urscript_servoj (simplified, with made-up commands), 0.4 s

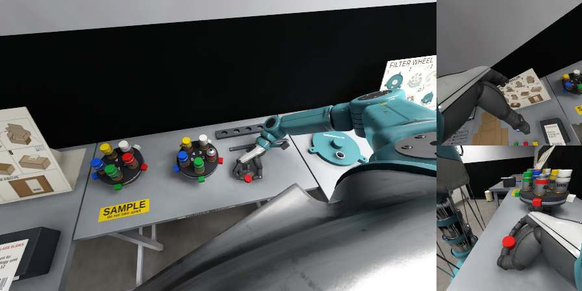R joints 48 62 -89 80 142 -60 -65, 276 -271 0, -61 35 -72, 49 87 1, 17, tips 17 24 107, 17 67 108, 6 45 63. L joints 108 58 -49 97 80 -112 33, 446 351 529, 0 0 -100, -100 0 0, 96, tips 15 12 123, 21 -106 124, 4 -106 125. Torso joints 393. Base. Head -31 54. Camera 104 -38 591, 51 -31 -81, -52 -85 0
right: servoj([0.8328, 1.0820, -1.5563, 1.3947, 2.4703, -1.0442, -1.1419])
right: rq_move(211)
right: set_thumb([0.017, 0.024, 0.107])
right: set_index([0.017, 0.067, 0.108])
right: set_middle([0.006, 0.045, 0.063])
left: servoj([1.8769, 1.0074, -0.8561, 1.6932, 1.3920, -1.9527, 0.5752])
left: rq_move(0)
left: set_thumb([0.015, 0.012, 0.123])
left: set_index([0.021, -0.106, 0.124])
left: set_middle([0.004, -0.106, 0.125])
set_torso([0.393])
set_base([0.000, 0.000, 0.0000])
set_head([-0.5456, 0.9386])

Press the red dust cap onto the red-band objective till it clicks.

right: rq_move(183)
right: set_thumb([0.016, 0.018, 0.107])
right: set_index([0.015, 0.076, 0.108])
right: set_middle([0.006, 0.043, 0.073])
set_base([0.000, 0.000, -0.0004])
set_head([-0.5428, 0.9384])
